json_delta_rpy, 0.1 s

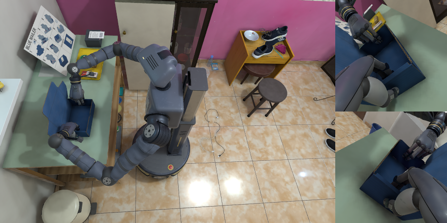R 543 -95 48, 0 10 -100, -11 99 10, 4, tips 16 35 124, 22 55 124, 6 54 123, -10 44 56, -22 41 50. L 543 120 49, 4 -7 -100, 0 100 -7, 9, tips 16 -34 123, 24 -58 124, 6 -58 123, -10 -44 55, -22 -42 51. Base. Camera 88 562 1184, -8 -47 -88, -100 1 8

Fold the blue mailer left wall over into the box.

{"right": {"grip": 0.00}, "left": {"position": {"x": -0.5, "y": 0.4, "z": 4.7}, "rotation": {"roll": -0.5, "pitch": 0.1, "yaw": 0.2}, "grip": 0.01}}
